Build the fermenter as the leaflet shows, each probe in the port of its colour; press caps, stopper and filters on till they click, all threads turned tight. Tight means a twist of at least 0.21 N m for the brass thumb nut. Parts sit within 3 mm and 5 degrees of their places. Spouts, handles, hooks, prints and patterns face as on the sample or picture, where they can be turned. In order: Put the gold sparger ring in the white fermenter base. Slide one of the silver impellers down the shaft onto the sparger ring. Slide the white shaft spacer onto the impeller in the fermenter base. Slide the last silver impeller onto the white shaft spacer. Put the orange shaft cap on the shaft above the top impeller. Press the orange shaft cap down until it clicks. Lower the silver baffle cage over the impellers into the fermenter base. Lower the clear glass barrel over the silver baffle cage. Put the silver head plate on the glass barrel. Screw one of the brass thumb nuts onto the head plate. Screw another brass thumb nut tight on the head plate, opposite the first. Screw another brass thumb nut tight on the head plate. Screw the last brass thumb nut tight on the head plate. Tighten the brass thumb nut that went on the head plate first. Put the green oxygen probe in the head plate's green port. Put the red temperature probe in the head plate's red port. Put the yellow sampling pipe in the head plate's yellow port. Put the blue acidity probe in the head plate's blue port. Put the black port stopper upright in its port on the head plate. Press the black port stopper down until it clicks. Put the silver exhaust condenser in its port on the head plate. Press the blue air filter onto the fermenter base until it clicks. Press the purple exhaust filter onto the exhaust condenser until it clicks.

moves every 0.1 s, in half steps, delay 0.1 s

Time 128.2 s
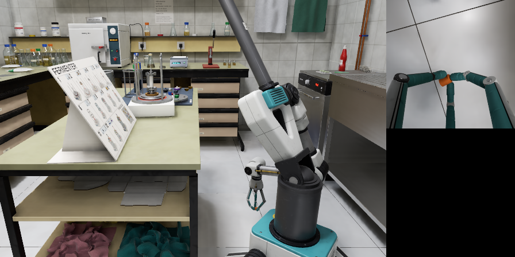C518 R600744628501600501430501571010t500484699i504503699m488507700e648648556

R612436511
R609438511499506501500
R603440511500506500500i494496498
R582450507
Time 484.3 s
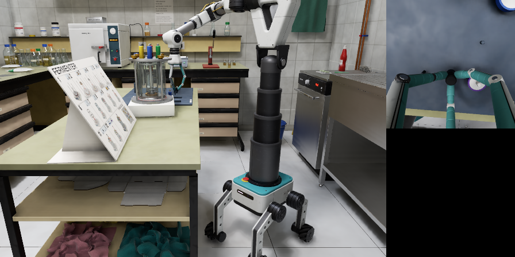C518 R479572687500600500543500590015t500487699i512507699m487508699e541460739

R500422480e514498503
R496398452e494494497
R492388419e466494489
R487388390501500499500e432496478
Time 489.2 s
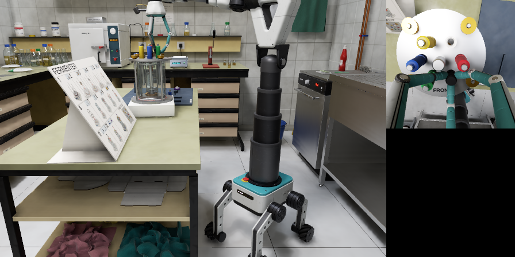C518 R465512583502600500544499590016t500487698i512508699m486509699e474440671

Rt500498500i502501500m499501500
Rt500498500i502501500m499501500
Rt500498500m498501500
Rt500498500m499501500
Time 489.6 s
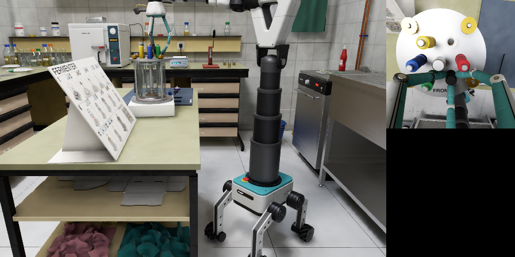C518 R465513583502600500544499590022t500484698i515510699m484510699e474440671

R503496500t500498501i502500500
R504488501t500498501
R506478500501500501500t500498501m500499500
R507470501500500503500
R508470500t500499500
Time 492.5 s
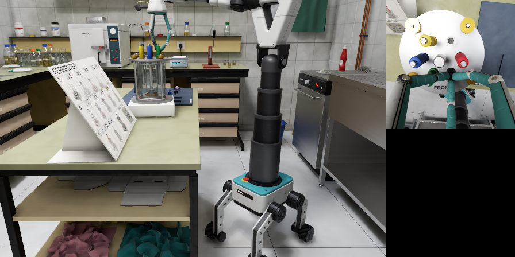C518 R466510583500600499544501590006t500491698i507505695m491507699e474439671

hold
hold
hold
R503518503
R503508503
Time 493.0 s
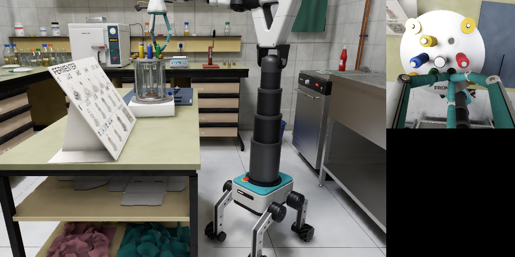C518 R466510583499600499544501590003t500492697i504503695m491507699e474440671

R503498503
R504490501e503488506
R504488501t500501500i503501502m505496498e503488506
Rt500494501i509505502m497500499e503490506
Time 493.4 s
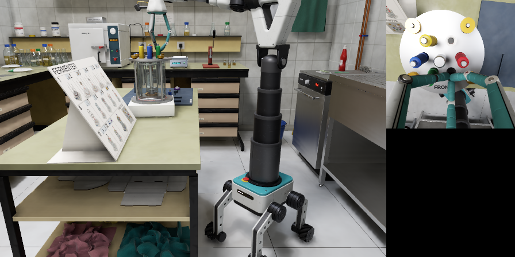C518 R466509583500600500544500590002t500492698i504502696m492506699e474439671

Rt500488502i512507503m491504501
Ri510506502m489506502
Rm493504501
Rt500498500
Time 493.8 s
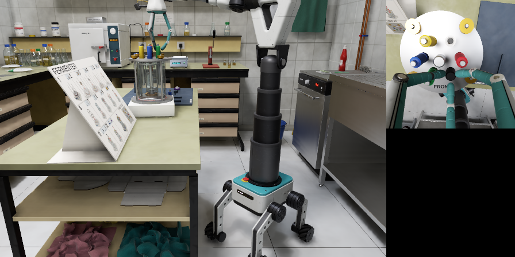C518 R466509583500600500544500590024t500481700i516509699m485509700e475438671

hold
R503498500
R503506500
R503514500
R503522500
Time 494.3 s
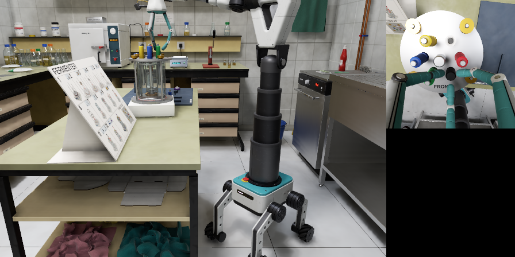C518 R466509583500600500544500590026t500480700i517510699m483510700e474438671

R503524500
R504518501
hold
hold
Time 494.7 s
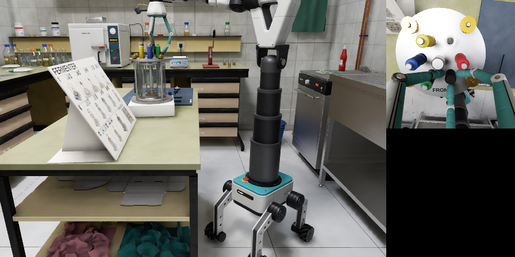C518 R466513583500600500544500590026t500480700i517510699m483510700e474439671

R504498499t500503500i498499500m502499500
Rt500505500i496498500m504497500
Rt500505500
Rt500501500i499500500m501500500
Rt500501499i499499499m500500499
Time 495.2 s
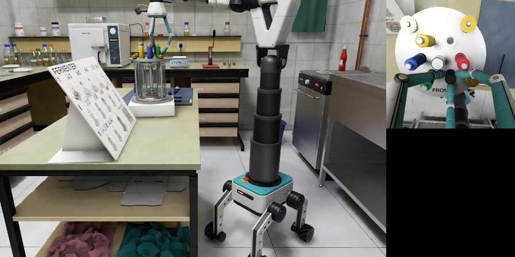C518 R466513583500600500544500590020t500484700i514508700m486508700e474439671

R503494500
R503490500t500503499i498498499m502499499
R503486500m502499500
R503486500i498499500
hold
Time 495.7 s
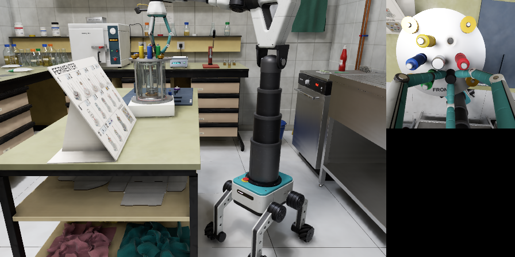C518 R466512583500600500544500590019t500484699i514508699m486508699e474439671

R506492500
Rt500502500
hold
R503496500
hold
Rt500501500i499500500m501499500
Rt500499500i501500500m501500500
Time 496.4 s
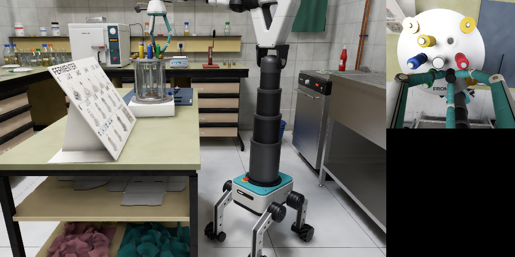C518 R466511583500600500544500590020t500483700i515508700m486508700e474439671

Rm499500500
Rt500498500i502501500m498501500
Rt500498500i502501500
Rt500496500i503502500m497502500
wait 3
Rt500501500
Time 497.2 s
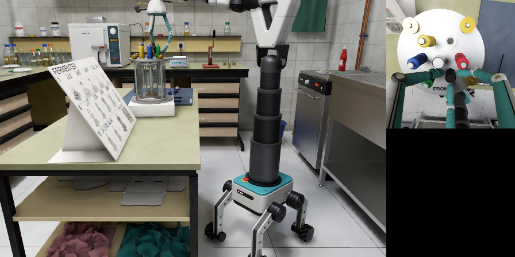C518 R466511583500600500544500590028t500480700i518510700m482510700e474439671

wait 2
R504484499
R504466501t500498500i501501500m498501500
R502432510t500494500i505503500m495503500
R498410525
R485418567
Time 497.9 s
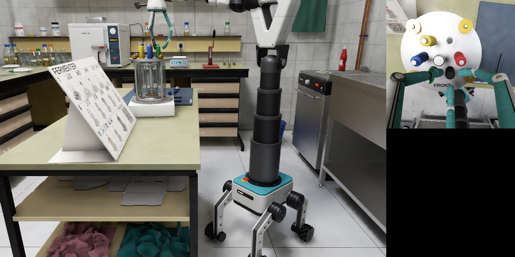C518 R466505584500600500544500590035t500476700i521512700m479512700e475438672

R475446609
R465486642
R463514656500498500500
R464534658e564542629
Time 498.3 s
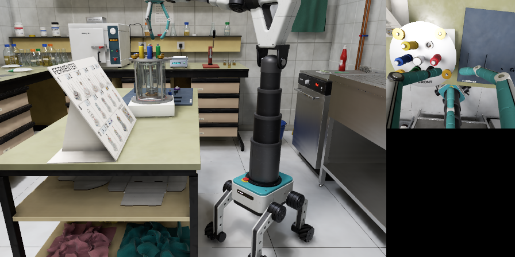C518 R461497601500600499544501590039t500474700i523513700m477513700e479437684

R464544655
R464552652
R464556652
R464560649
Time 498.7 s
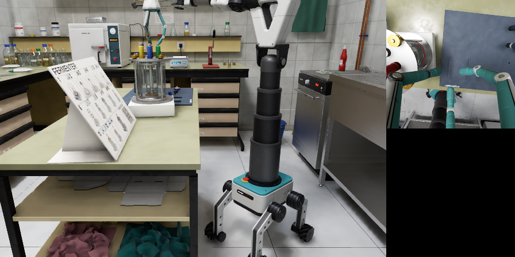C518 R455505626500600499543501590040t500474700i523513700m477513700e490444704

R464562649
R464562649
R464564649e576532563
R464566649e572532556
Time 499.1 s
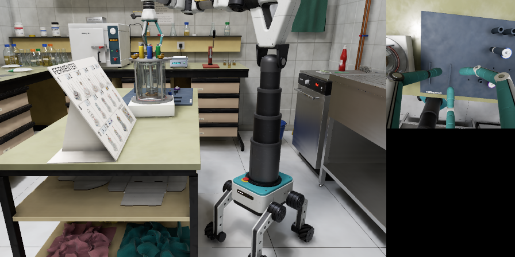C518 R449515650501600499543501590040t500474700i523513700m477513700e503451718

R467568646501498501500e564530546
R467572646e557524539
R467574640e549520530
R471576631
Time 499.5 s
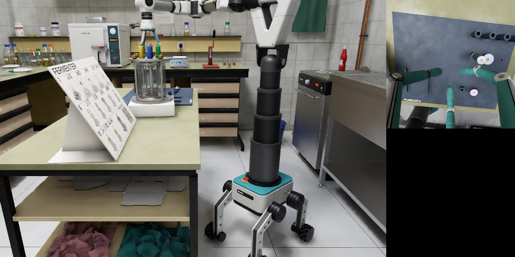C518 R443527674501600499542500591040t500474700i523513700m477513700e514456727

R473572614
R481562582
R489548551
R497528523
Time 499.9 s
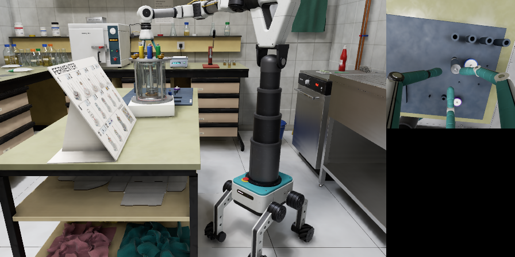C518 R438539692501600499542500591040t500474700i523513700m477513700e519457730

hold
hold
hold
hold
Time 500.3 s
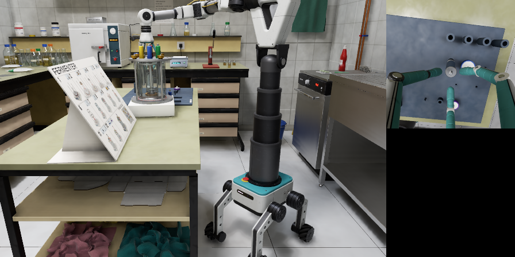C518 R438542694500600500542500591040t500474700i523513700m477513700e520457730

hold
hold
R503496497
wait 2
R503506497
R503518500500498500500
R504534501
R504546501
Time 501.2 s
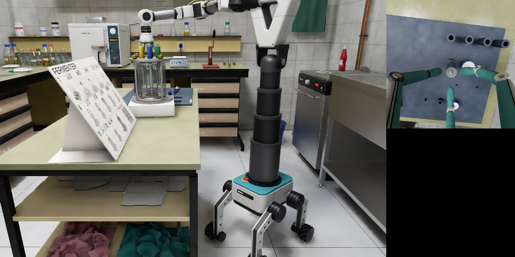C518 R438543694500600500542500591040t500474700i523513700m477513700e519457730

R504550499
R504546499
R504536499
R503526500
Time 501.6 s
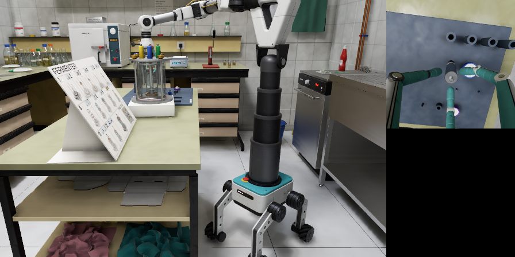C518 R438551694500600500541500591040t500474700i523513700m477513700e518457729

R503514500
hold
hold
Rt500504500i497498500m503498500
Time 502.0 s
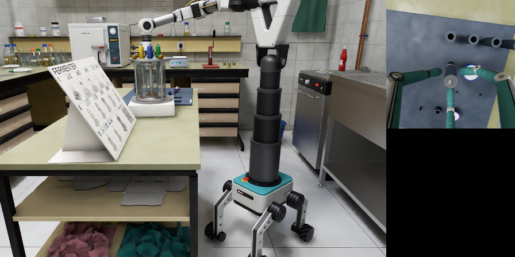C518 R438554694500600500541500591040t500474700i523513700m477513700e517457729

Rt500506500i495497500m505497500
Rt500506500
Rt500506500i495497500m505497500
Rt500502500i499499500m501500500
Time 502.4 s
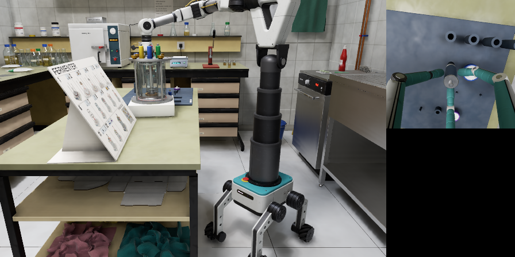C518 R438555694500600500541500591029t500479700i519511700m482511700e517457729

Rt500507498i492496498m508496498
Rt500512495i485492494m515491494
Rt500517493i478488491m522487491
Rt500516494i479487491
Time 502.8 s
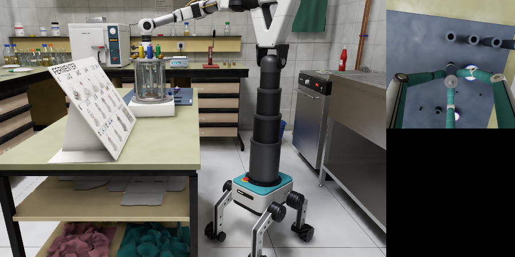C518 R438555694500600500541500591023t500483699i516510700m484510699e517457729

Ri479487491m522487491
Ri479486491
Rt500516495i478486491m523487491
Rm523486490
Ri477486490m524486490
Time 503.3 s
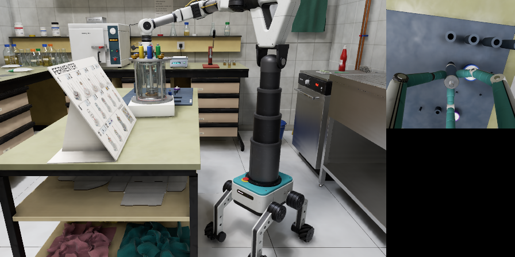C518 R438555694500600500541500591021t500484698i515509699m484509699e517457729

Rt500517494
R504490499e499506499
R504476499e500506500
R504454499e506508503
R504428499
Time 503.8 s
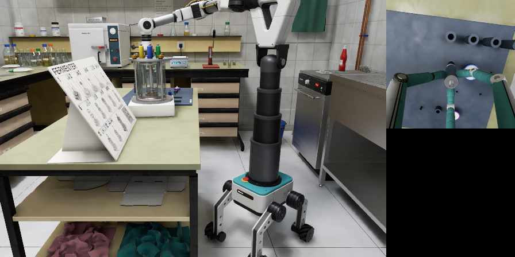C518 R438553694500600500541500591021t500484698i515509699m485509699e518457729

R504412487
R507412467
R509416436
R511416402501498499500
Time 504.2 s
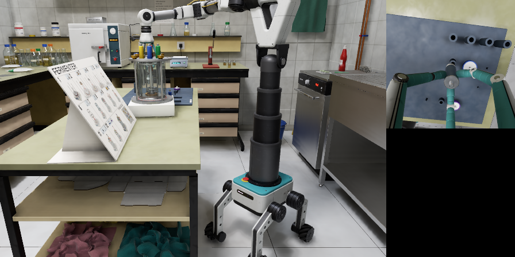C518 R438540692500600500541500591021t500484698i515509699m485509699e519457730

R514414377
R516412363
R518414355
R519414354
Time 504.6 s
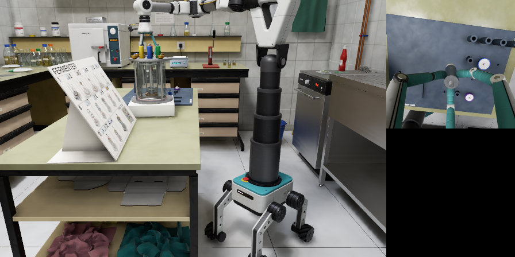C518 R440527672500600500541500591021t500484698i515509699m485509699e513455726

R518414353500498500500
R518414353
R518416353t500516495i477485490m525486489
R518416353
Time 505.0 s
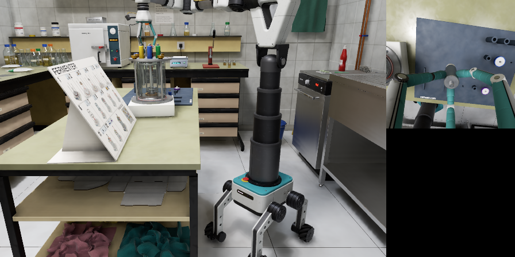C518 R442514649500600501540499592021t500484698i515509699m485509699e501450717

R519418354e428456408
R518418353500498500500e431452402
R519420351e436446396
R521422350e442448391
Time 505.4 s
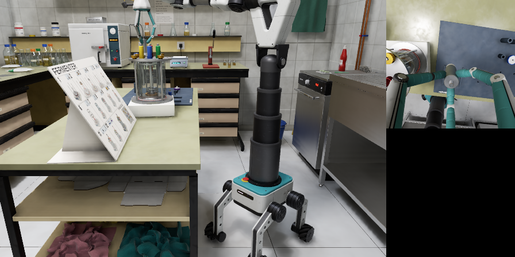C518 R444501625500600501539499592021t500484699i516509699m485509699e489444702

R519426348
R520432347500498500500
R518444350
R519462357
